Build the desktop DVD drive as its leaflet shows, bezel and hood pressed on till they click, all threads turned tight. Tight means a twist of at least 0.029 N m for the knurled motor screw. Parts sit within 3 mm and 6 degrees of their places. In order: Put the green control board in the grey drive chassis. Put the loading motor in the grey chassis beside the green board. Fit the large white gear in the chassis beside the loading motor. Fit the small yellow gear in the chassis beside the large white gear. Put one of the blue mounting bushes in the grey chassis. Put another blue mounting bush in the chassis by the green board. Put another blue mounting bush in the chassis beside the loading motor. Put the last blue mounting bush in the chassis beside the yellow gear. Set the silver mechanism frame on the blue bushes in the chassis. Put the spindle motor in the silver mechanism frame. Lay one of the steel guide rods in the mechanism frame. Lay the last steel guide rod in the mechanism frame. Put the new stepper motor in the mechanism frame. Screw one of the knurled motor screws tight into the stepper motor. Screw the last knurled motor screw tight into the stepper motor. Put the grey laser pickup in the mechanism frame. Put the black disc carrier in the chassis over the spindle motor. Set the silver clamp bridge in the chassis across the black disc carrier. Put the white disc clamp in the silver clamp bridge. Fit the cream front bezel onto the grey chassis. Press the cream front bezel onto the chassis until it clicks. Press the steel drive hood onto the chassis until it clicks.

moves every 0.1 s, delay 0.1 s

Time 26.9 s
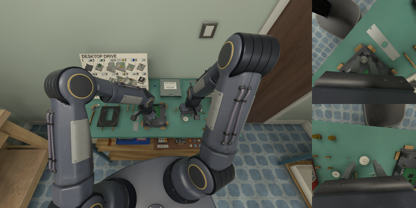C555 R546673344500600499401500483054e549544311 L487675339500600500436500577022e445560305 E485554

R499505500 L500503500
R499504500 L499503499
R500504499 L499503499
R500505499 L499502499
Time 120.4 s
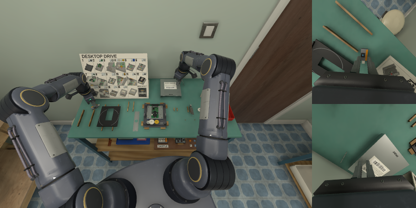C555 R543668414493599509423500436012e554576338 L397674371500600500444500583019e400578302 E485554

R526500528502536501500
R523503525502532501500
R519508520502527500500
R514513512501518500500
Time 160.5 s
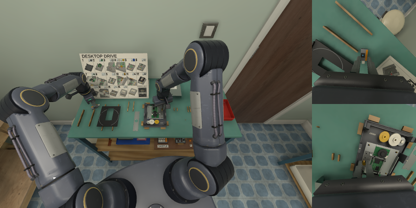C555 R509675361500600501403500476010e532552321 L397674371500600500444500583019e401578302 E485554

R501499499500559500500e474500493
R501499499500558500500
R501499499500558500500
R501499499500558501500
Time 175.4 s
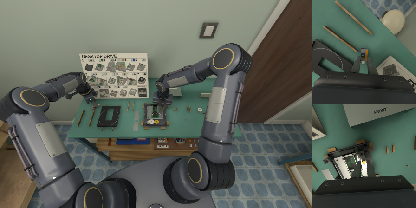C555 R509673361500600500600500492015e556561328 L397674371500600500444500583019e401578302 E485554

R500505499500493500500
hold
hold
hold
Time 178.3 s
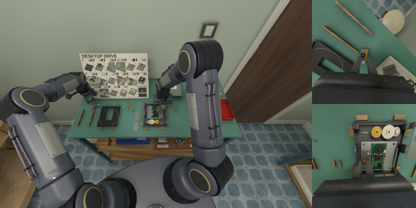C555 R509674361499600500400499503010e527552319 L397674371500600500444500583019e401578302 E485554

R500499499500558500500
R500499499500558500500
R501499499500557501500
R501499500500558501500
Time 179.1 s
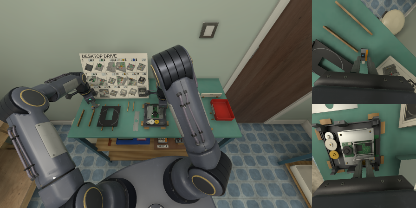C555 R509674361500600500512500599010e508554313 L397674371500600500444500583019e401578302 E485554

R501499500500538500500
R501499500500529500500
R501499500501525500500
R501499499500499500500
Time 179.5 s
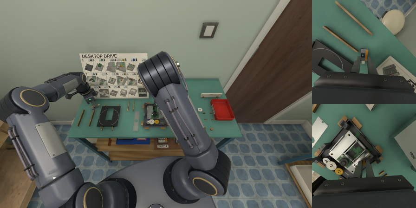C555 R509674361500600500566500575010e501556311 L397674371500600500444500583019e401578302 E485554

hold
hold
hold
hold
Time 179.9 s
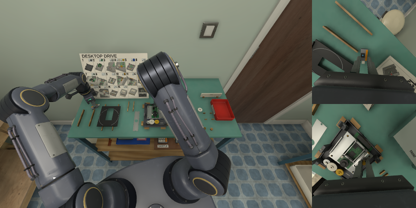C555 R509674361500600500565500576010e501556311 L397674371500600500444500583019e401578302 E485554

R501499499500500500511
hold
hold
hold
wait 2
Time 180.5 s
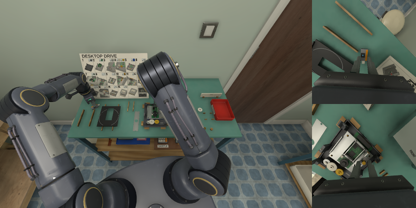C555 R509674361500600500566500576021e501556311 L397674371500600500444500583019e401578302 E485554

hold
R501495499500499500500
R501488499
R508486496500492500500
R517489491500483500500
R527493486500473500500
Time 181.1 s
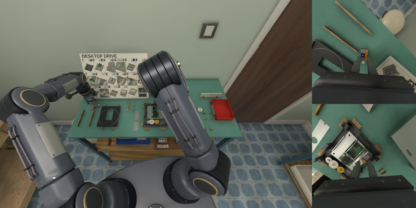C555 R511670360500600500559500581021e505552309 L397674371500600500444500583019e401578302 E485554

R533496483500467500500
R537498482500462500500
R537499481500462500500
R537499481500461500500
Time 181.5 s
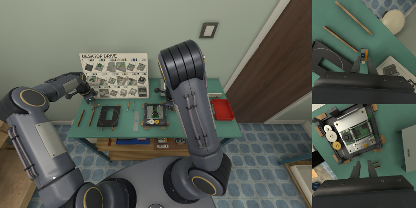C555 R524669354500600500515500599021e520545309 L397674371500600500444500583019e401578302 E485554

R537498481500462500500
R538498481500461500500
R537499481500461499500
R536499481500462499500
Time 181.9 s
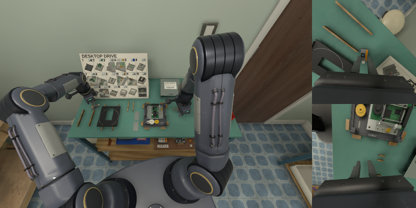C555 R537669347499600500467500594021e533542308 L397674371500600500444500583019e401578302 E485554

R537498480500462500500
R538498480500461500500
R537499480499461499500
R536499481500462499500
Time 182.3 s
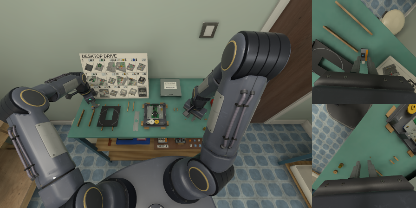C555 R554668338500600500418499557021e553539302 L397674371500600500444500583019e400578302 E485554

R535498482500462500500
R533498483500465500500
R529499485500470500500
R521503489500478499500
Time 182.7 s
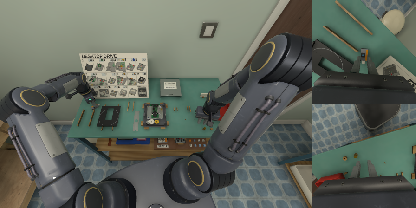C555 R567668332500600500401500514021e563539297 L397674371500600500444500583019e400578302 E485554

R513507493500486499500
R505508496
R501505498500498500500
hold
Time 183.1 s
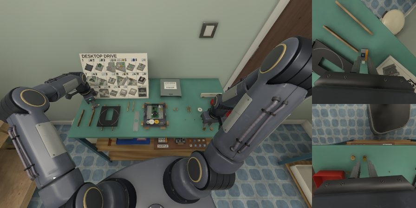C555 R573670329500600500400500492021e567540297 L397674371500600500444500583019e400578302 E485554

R500500499
hold
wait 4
R500501499500492500500
R500502499500482500500
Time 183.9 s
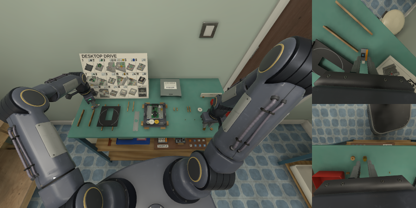C555 R573671329500600500400500491021e567540298 L397674371500600500444500583019e400578302 E485554

R500504499500470500500
R500506499500461500500
R499507499500456500500
R499507499500456500500
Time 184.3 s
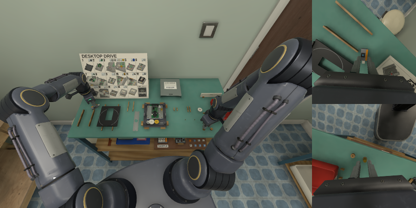C555 R573673328500600500411500454021e569541298 L397674371500600500444500583019e400578302 E485554

R499505499500463500500
R499504498500473500500
R500504499500486500500
R500504499
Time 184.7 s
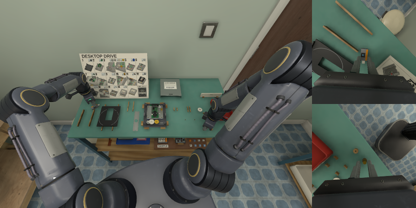C555 R572675328500600500448500414021e573544300 L397674371500600500444500583019e400578302 E485554

hold
R500500499500500500500
hold
hold
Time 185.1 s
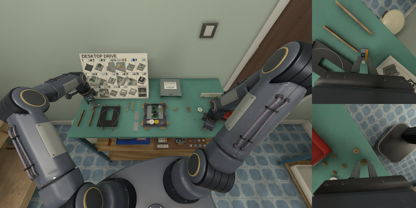C555 R572676328500600500450500414021e573544301 L397674371500600500444500583019e400578302 E485554

hold
R500499499
hold
hold
R500499499500500500479
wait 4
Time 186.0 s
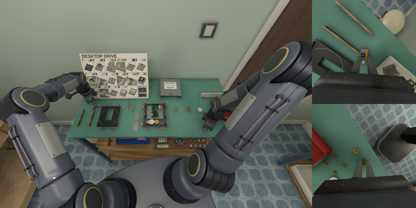C555 R572676328500600499450499414010e573544301 L397674371500600500444500583019e400578302 E485554

hold
R500496499
R500490499
R497482500501497500500
R494477501501493500500
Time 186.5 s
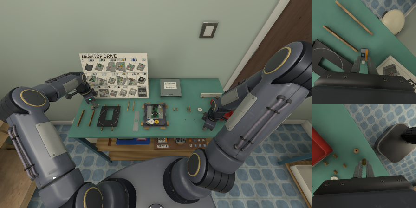C555 R572674328500600499450499414010e573543299 L397674371500600500444500583019e400578302 E485554

R488478504500487500500
R482483506499481500500
R477490509500474500500
R472496511500468500500
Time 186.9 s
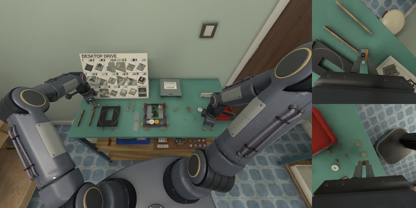C555 R568666330500600500465500406010e571539292 L397674372500600500444500583019e400578302 E485554

R469499511500465500500
R466499512500463500500
R466499512500462501500
R467500512500462501500
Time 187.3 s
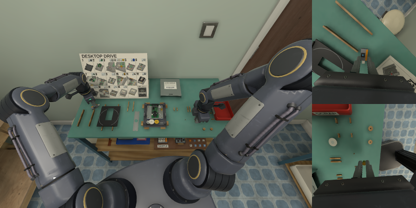C555 R556665335501600500513500401010e570540296 L397674371500600500444500583019e400578302 E485554

R467500512500463500500
R467499512500464500500
R467499512501464500500
R468500512501463501500
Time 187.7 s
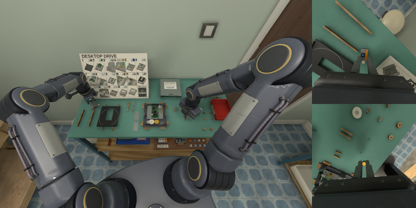C555 R542665341501600499562499422010e567543303 L397674371500600500444500583019e401578302 E485554

R467500512500463501500
R468499512500464500500
R467499512500463500500
R468499512501463500500
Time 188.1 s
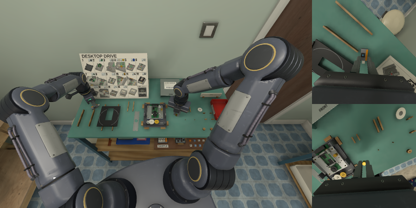C555 R527665347501600500596499470010e564548312 L397674371500600500444500583019e401578302 E485554

R468500512500464500500
R470500511500466500500
R473502510500470501500
R479506508501475501500
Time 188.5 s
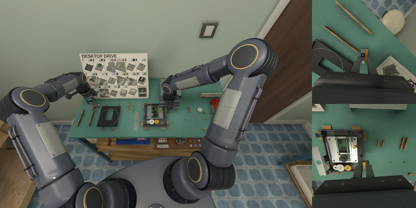C555 R514665352501600500598499521010e560554320 L397674371500600500444500583019e401578302 E485554

R486511504501484500500
R493515502500492500500
R498513500500498500500
R501508499
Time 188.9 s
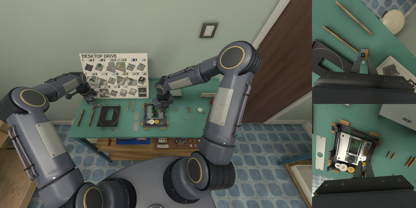C555 R509669354501600500592499540010e558557324 L397674371500600500444500583019e401578302 E485554

hold
hold
hold
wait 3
R500501500
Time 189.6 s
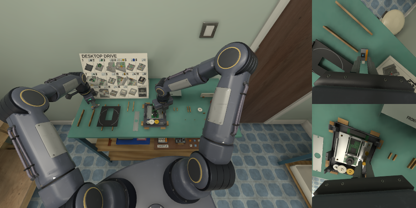C555 R509672354501600500592499540010e557558325 L397674371500600500444500583019e401578302 E485554

R500503500
R500505500
R500505499
R501505499
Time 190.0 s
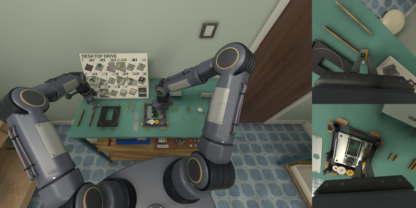C555 R509673354500600500592499540010e557559327 L397674371500600500444500583019e401578302 E485554

hold
R500499499
hold
hold
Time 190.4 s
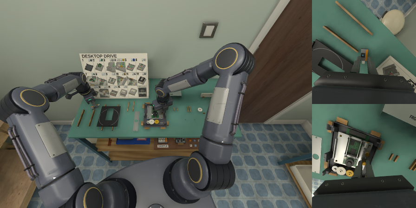C555 R509674354500600501592499540010e557559327 L397674371500600500444500583019e401578302 E485554

R501500499
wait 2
R501497499
R501495499
R501495499
R501497499
